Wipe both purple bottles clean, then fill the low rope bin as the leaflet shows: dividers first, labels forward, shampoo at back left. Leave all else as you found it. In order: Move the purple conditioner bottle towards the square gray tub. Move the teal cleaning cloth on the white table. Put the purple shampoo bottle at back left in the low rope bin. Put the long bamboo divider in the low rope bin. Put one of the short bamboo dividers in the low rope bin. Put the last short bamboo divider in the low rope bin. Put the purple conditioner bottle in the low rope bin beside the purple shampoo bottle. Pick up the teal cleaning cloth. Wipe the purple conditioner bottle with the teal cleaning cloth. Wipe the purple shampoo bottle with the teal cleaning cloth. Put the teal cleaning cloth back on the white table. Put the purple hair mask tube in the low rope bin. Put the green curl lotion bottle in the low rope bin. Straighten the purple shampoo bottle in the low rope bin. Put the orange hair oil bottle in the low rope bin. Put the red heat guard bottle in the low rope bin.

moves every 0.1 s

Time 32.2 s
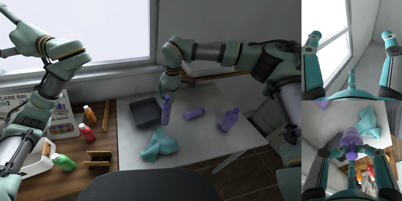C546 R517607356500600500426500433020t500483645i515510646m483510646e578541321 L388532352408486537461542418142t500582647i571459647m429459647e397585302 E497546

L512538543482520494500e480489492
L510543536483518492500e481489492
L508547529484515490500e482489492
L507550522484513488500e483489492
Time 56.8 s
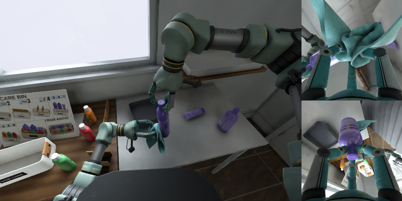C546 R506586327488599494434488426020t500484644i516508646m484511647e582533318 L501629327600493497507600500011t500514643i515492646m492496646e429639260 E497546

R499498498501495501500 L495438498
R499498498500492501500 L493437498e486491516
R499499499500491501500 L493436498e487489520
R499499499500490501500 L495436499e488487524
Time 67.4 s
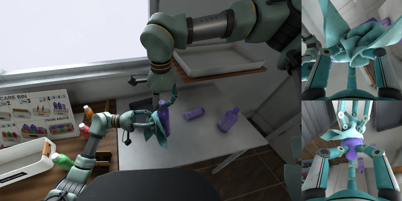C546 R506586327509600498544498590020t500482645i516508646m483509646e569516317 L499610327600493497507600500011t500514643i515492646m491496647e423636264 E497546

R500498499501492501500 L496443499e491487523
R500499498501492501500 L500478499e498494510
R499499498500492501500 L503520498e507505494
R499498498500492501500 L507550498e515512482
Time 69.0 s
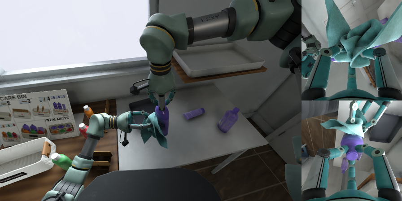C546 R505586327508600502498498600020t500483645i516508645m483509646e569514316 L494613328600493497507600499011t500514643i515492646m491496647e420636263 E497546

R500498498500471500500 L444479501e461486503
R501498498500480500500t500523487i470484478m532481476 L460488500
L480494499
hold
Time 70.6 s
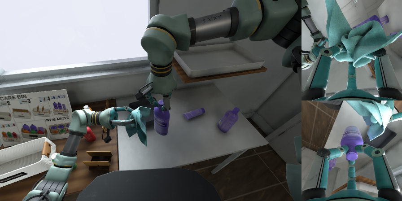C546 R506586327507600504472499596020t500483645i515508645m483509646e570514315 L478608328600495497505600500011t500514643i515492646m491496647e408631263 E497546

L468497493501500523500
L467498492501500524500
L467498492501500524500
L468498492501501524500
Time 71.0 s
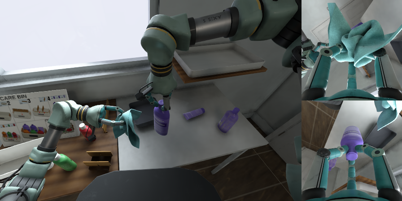C546 R506586327508600504472499596020t500483645i515508645m483509646e570514315 L467609326597524497476597501011t500515644i514493645m491496647e391621264 E497546

L469497492501501524500
L469497493501501524500e468465508
L469498493501500524500i471515478
R499500499500502500500 L469498493501500524500
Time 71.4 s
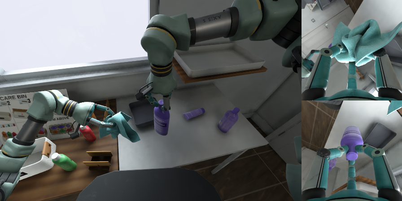C546 R506586327508600504472499596020t500483645i515508646m483509646e570514315 L455609323586551497449586502011t500515644i514493645m491496646e378608266 E497546

R486513502501515500500 L469498492501500524500t500479488
R471528505501530501500 L470498492501500524500
R460539508501541501500 L470498492501500524500
R457541509501544502500 L469498494501500524500
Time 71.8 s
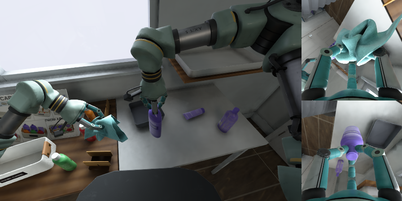C546 R497594329508600502501498600020t500483645i515508645m483510646e561520320 L443609321567574498426567503011t500516644i514494645m491497646e369595268 E497546

R457541509501545502500 L469498493501500524500
R458541508501545502500 L470498492501500525500
R458541508501545502500 L471498492501500525500
R459541507501545502500 L471498492501500525500i472514479e495475508
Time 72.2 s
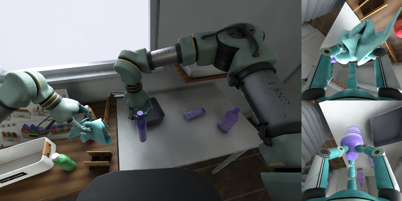C546 R482610332507600498554498584020t500483645i515508645m483509646e546534325 L431610319542591499409542503011t500516645i514494644m491497646e365583269 E497546

R459541508501543502500 L471499493500500524500
R462540507501540501500 L471499492500500524500
R474537505501528501500 L470499493501500524500
R487532502501515501500 L472499493501501523500i472514480
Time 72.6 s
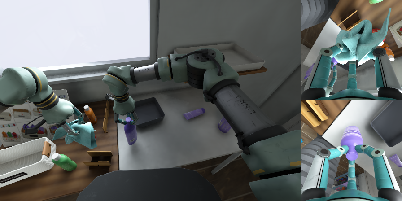C546 R468626335505600496587498549020t500483645i515508645m483510646e533549325 L419611316514599500401514503011t500516645i514495644m491497646e363574270 E497546

R497525500 L481499495501501516500
R501517498 L493498496
R502509498 L500498498500500503500
Rm533481475
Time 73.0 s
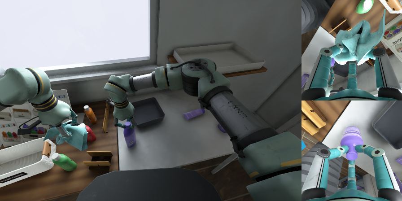C546 R467634335504600496589498545020t500483645i515508646m483510646e531554325 L413611315500600500400500504011t500516645i514495644m491498646e362571271 E497546

R501499499
hold
hold
hold
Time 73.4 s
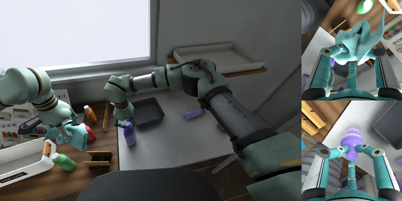C546 R467634335504600496589498545020t500483645i515508645m483510646e531554325 L414611316500600500400500504011t500516645i514495644m491498646e363571272 E497546

hold
L502498499
hold
L502498499
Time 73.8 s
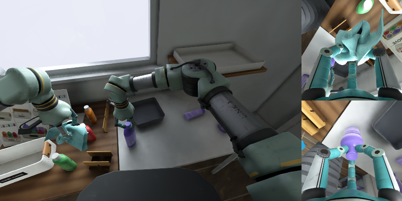C546 R467634335504600496589498545020t500483645i515508645m483510646e531554325 L414611316500600500400500504011t500516645i514495644m491498646e363571272 E497546

hold
hold
Rt500522488i470485479
hold
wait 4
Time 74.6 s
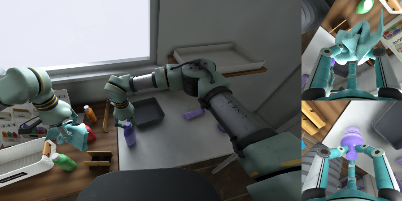C546 R467634335504600496589498545020t500483645i515508646m483509646e531554325 L414611316500600500400500504011t500516645i514495644m491498646e363570272 E497546

hold
R501499499500501500500t500512495i483492491m518489490
Rt500501500i499500500m501500500
Rt500499500i501501500m499501500
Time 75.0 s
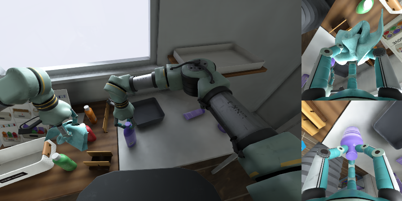C546 R467634336504600496589498545023t500481646i516509646m482510647e531554325 L414611316500600500400500504011t500516645i514495644m491498646e363570272 E497546

Rt500498500i502501500m498501500
Rt500497499i503501499m498501499
Rt500492500i507504500m494504500
Rt500491501
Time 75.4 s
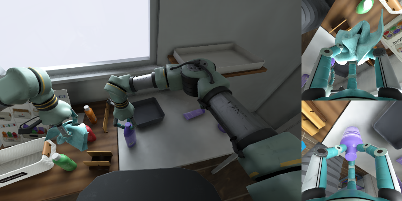C546 R467634336504600496589498545034t500475646i521512646m477513647e531555325 L414611316500600500400500504011t500516645i514495644m491498646e363570272 E497546

Rt500494501i505504501
hold
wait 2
Ri501500500
R501490499
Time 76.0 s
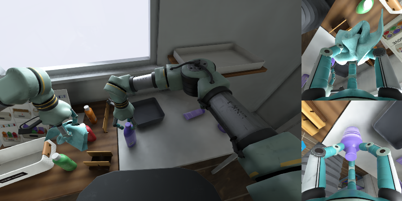C546 R467634336504600496589498545042t500471647i525514647m475515647e531555325 L414611316500600500400500504011t500516645i514495644m491498646e363570272 E497546

R501474500
R505462501501504500500
R514462502501512500500
R527472502501524500500e527489504
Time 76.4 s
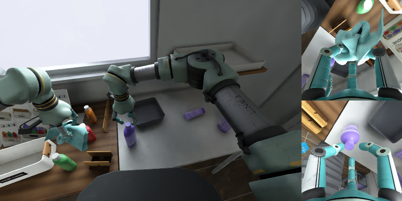C546 R469622336503600497593498537042t500471647i525514647m475515647e534547325 L414611316500600500400500504011t500516645i514495644m491498646e363570272 E497546

R539485504501536499500
R548494506501543499500
R551498507501546499500
R551498507502547499500
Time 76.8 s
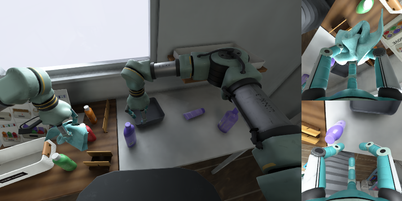C546 R485620339503600497599497485042t500471647i525514647m475515647e549547326 L414611316500600500400500504011t500516645i514495644m491498646e362570272 E497546

R551498506502547499500
R551499506501547499500
R551499506501547499500
R551499506501547499500
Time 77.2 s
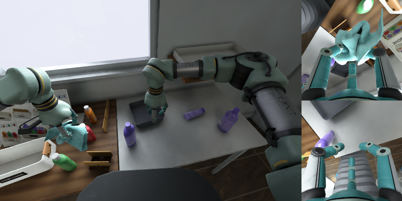C546 R503620342502600497574497433042t500471647i525514647m475515647e567549325 L414611316500600500400500504011t500516645i514495644m491498646e362571272 E497546

R551499506501547499500
R551499506501547499500
R551499506501547499500
R551499506501547499500
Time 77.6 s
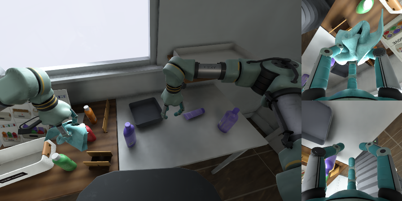C546 R521620344501600498524498403042t500471647i525514647m475515647e583552320 L413611316500600500400500504011t500516645i514495644m491498646e362571272 E497546

R551499506501547499500
R551499507501547499500
R551499507501547499500
R551500506501547499500
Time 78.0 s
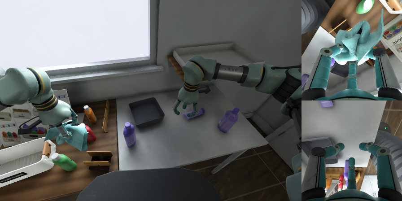C546 R539620347501600498466499406042t500471647i525514647m475515647e597554313 L413611316500600500400500504011t500516645i514495644m491498646e362571272 E497546

R551499506501546499500
R550499506501546499500
R550499507501547499500
R550499506501547499500
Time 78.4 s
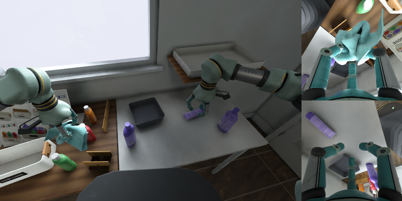C546 R557620350501600499420500440042t500471647i525514647m475515647e608556305 L413611316500600500400500504011t500516645i514495644m491498646e362571272 E497546

R551498506501547500500
R550499506501546500500
R550499507501547500500
R550499506501547500500
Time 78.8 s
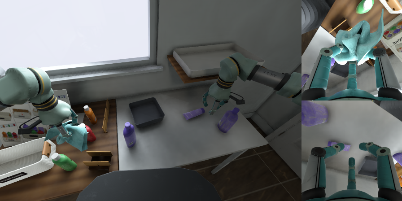C546 R575620353500600499400500495042t500471647i525514647m475515647e616558297 L413611316500600500400500504011t500516645i514495644m491498646e362571272 E497546

R550499506501547500500
R550498506501546500500
R550499506500546500500
R550498507500547500500
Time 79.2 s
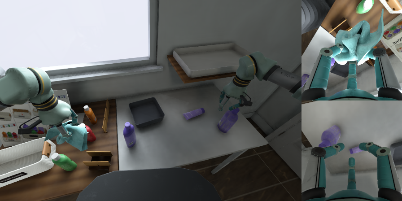C546 R593620356500600500414500551042t500471647i525514647m475515647e621560291 L413611316500600500400500504011t500516645i514495644m491498646e362571272 E497546

R550499506500547500500
R550499506501547499500
R550499506501547499500
R540499505501538499500
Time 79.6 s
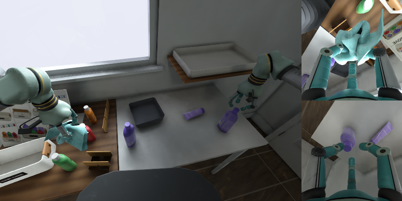C546 R611620358500600500456500590042t500471647i525514647m475515647e623561288 L413611316500600500400500504011t500516645i514495644m491498646e362571272 E497546

R523498502500522500500
R508498500
hold
hold
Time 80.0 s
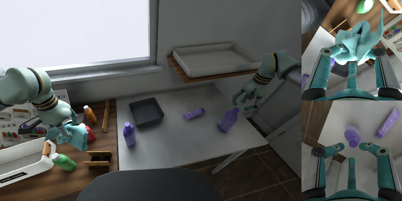C546 R615620359500600500468500595042t500471647i525514647m475515647e623561288 L413611316500600500400500504011t500516645i514495644m491498646e362571272 E497546

hold
hold
hold
R498498499
hold
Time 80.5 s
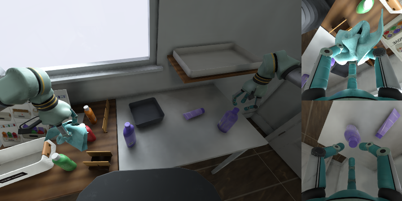C546 R614620359500600500468500595042t500471647i525514647m475515647e623561288 L413611316500600500400500504011t500516645i514495644m491498646e362571272 E497546

hold
hold
R498509499
R497519499
R497526499
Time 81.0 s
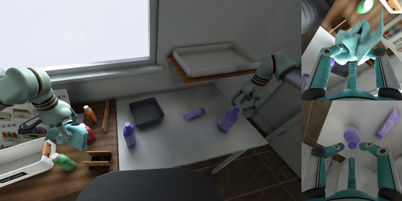C546 R614623359500600500468500595042t500471647i525514647m475515647e623562289 L413611316500600500400500504011t500516645i514495644m491498646e362571272 E497546

R498525499
R499523499
R499520499
R500513498
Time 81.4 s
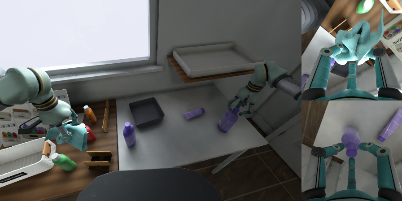C546 R613632359500600500468500595042t500471647i525514647m475515647e622567289 L413611316500600500400500504011t500516645i514495644m491498646e362571272 E497546

hold
hold
hold
R499498499t500504500i496498500m504498500
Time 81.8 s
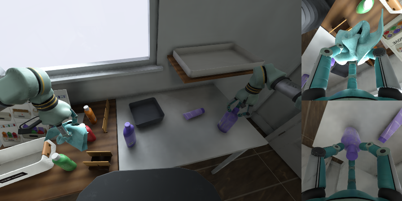C546 R614634359500600500468500595042t500471647i525514647m475515647e622568289 L413611316500600500400500504011t500516645i514495644m491498646e362571272 E497546

Rt500505500m505497500
Rt500505500i496498500m505497500
Rt500505500i496498500m505497500
Rt500505500i496498500m505497500
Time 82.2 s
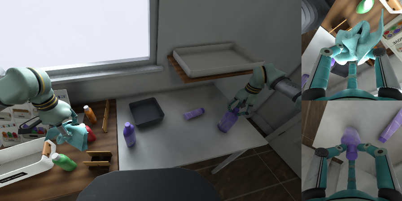C546 R613634359500600500468500595029t500478647i520512647m481511647e622568289 L413611316500600500400500504011t500516645i514495644m491498646e362571272 E497546

Rt500505500i496498500m505497500
Rt500505500i496498500m505497499
Rt500499500i496497500m501500499
Rt500505497i494496497m508495496
